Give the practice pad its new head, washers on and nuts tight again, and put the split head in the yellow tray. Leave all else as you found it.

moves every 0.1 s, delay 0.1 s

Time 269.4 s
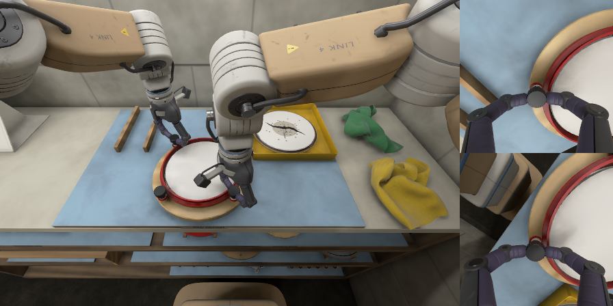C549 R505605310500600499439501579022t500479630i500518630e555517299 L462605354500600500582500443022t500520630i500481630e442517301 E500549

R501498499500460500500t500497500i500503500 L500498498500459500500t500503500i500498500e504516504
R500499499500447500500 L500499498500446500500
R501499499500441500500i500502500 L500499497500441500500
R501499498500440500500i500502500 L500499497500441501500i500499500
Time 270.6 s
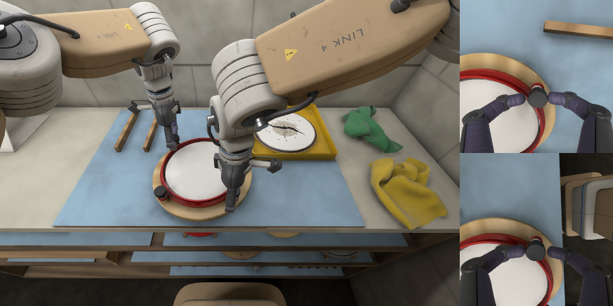C549 R505605310500600500493500400030t500476630i500523630e550504292 L462604354500600500476500597030t500524630i500477630e443524303 E500549

R501499500500441500500e501501501 L500499497500441500500e504503499
R501498500500440500500e501502501 L500498497500440500500e504502500
R501498499500441500500e501502501 L500499498500441500500e505503500
R501499499500441500500e500500500 L500499498500441500500e505503500
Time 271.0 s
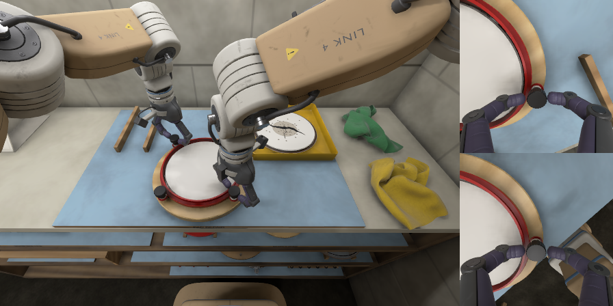C549 R505605310500600500572500431030t500476630i500523630e550504292 L462604354500600500410500543030t500524630i500477630e443524303 E500549

R501499499501439500500e500500500 L501499497500439500500e504502500
R500499499501439501500e500501500 L500498497500439500500e503502500
R500499499500439500500e500501500 L499498498500439500500e503504500
R501499499500440500500e500502501 L499499498500439500500e503504500
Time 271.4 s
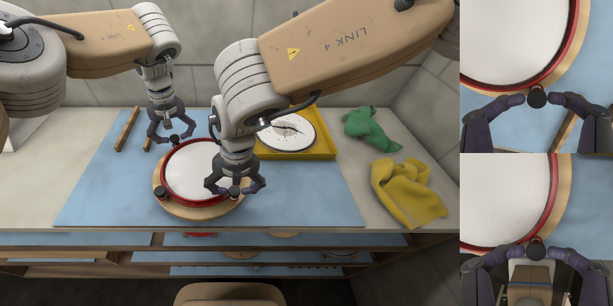C549 R505604310500600500599500513030t500476630i500523630e550504292 L462604354500600499410500457030t500524630i500477630e444524303 E500549

R500499499500441500500e500502502 L500499497500440500500e502503500
R500499499500441500500e500502502 L500499497500441500500e501502499
R500498499500440500500e500502501 L499499498500441500500e501502500
R500498499500443500500e501504502 L500499498500444500500
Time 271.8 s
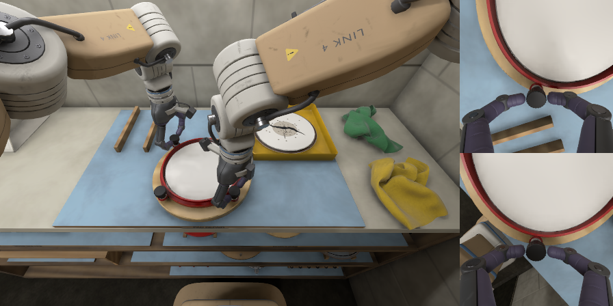C549 R505605310500600500553500585030t500476630i500523630e550504292 L462605354500600499476499403030t500524630i500477630e444524303 E500549

R501499500500465500500 L500498497501465500500
R501499499500488500500
L499499497500498500500
L500499497
